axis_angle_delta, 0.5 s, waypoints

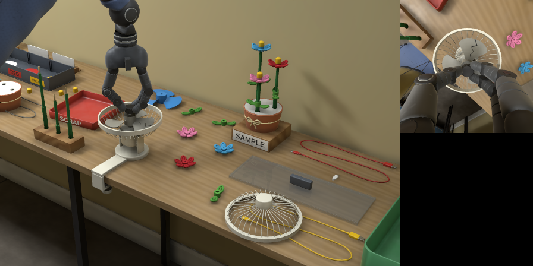R 469 -579 153, 0 0 -100, 29 -96 0, 14, tips 0 -19 175, 15 18 177, -15 18 177. Base. Camera -1004 -922 903, 87 9 -49, 11 -99 1

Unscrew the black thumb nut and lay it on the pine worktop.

position: 3.6 -1.0 2.4; rotation: 0.02 -0.02 -1.00 7.6; gripper: 0.0; thumb: 0.0 2.8 -1.4; index: 0.0 -2.0 -0.8; middle: 0.0 -2.4 -1.0
base: 0.0 0.0 0.0
